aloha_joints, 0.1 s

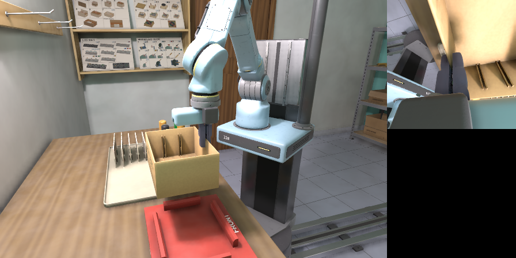R joints -11 36 11 91 -25 63 -52, 581 174 199, 0 0 -100, 87 -50 0, 2. Torso joints 515. Camera 996 536 427, -68 -66 -33, -69 72 -2
[-0.200, 0.626, 0.184, 1.593, -0.429, 1.097, -0.916, 0.03, 0.515]

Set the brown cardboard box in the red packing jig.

[-0.241, 0.699, 0.179, 1.595, -0.417, 1.004, -0.840, 0.01, 0.515]
